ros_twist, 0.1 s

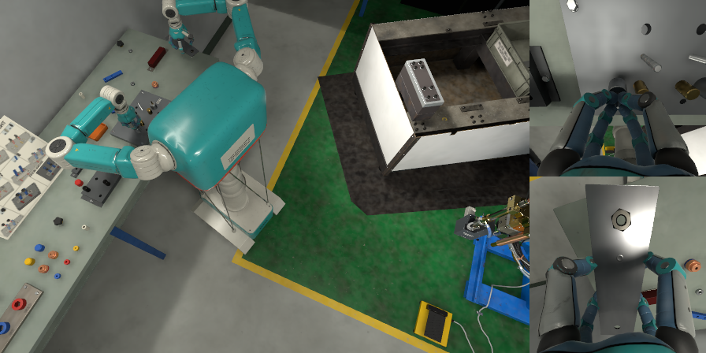R 497 -300 140, -1 0 -100, 72 70 -1, 53, tips 0 -35 123, 34 0 122, 0 32 122, -31 0 122. L 400 149 75, -1 -1 -100, 86 -51 0, 3, tips 0 9 122, 8 0 122, 0 -8 123, -8 0 123. Base. Camera -574 390 1298, 25 -31 -92, -79 -62 -1

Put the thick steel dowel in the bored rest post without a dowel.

right_twist: {linear: {x: 0.000, y: 0.000, z: 0.000}, angular: {x: 0.00, y: 0.00, z: 0.00}}
right_gripper: {position: 0.038}
right_thumb: {thumb_x: 0.000, thumb_y: 0.000, thumb_z: 0.000}
right_index: {index_x: 0.000, index_y: 0.000, index_z: 0.000}
right_middle: {middle_x: 0.000, middle_y: 0.000, middle_z: 0.000}
right_ring: {ring_x: 0.000, ring_y: 0.000, ring_z: 0.000}
left_twist: {linear: {x: 0.001, y: 0.010, z: -0.022}, angular: {x: 0.00, y: 0.00, z: 0.00}}
left_gripper: {position: 0.000}
left_thumb: {thumb_x: 0.000, thumb_y: 0.000, thumb_z: 0.000}
left_index: {index_x: 0.000, index_y: 0.000, index_z: 0.000}
left_middle: {middle_x: 0.000, middle_y: 0.000, middle_z: 0.000}
left_ring: {ring_x: 0.000, ring_y: 0.000, ring_z: 0.000}
cmd_vel: {linear: {x: 0.000, y: 0.000}, angular: {z: 0.00}}
